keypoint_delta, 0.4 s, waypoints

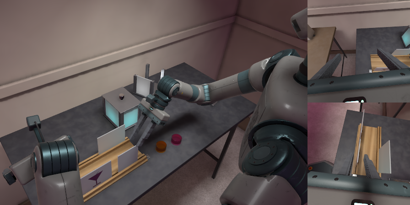R -14 744 659, -44 81 -38, -66 0 75, 36. L -289 563 416, -51 69 52, 68 -4 73, 128. Camera 908, 5 63 77, 100 -8 0

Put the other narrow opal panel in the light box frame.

R472552475501500500500500499 L500500500500500500500500500
